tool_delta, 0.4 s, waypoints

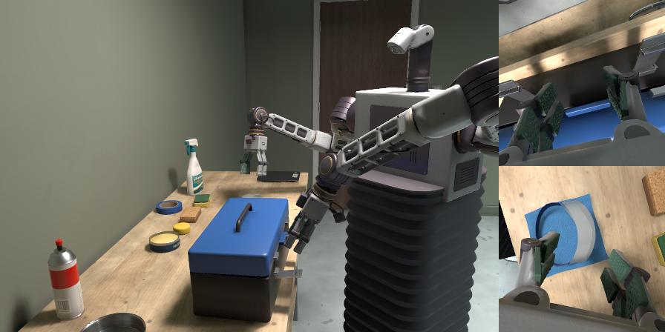R 0 451 1604, -11 96 -26, -77 8 64, 73. L 112 489 1029, -46 88 10, -21 0 -98, 69. Camera 624, -1 26 97, 100 3 0

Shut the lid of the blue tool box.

R500499500 L503500506500499500491
